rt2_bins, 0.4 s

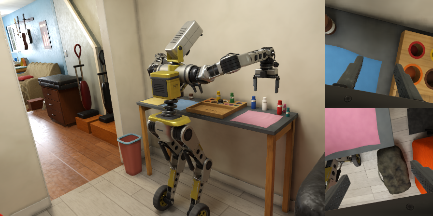R 207 -534 239, 0 0 -100, 0 -100 0, 110. L 455 144 105, 42 -1 -91, -1 -100 0, 56. Base. Camera -1152 -1114 598, 65 70 -29, 71 -70 -9

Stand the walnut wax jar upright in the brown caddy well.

0 128 128 128 128 128 128 0 149 196 127 128 128 128 126 128 128 128
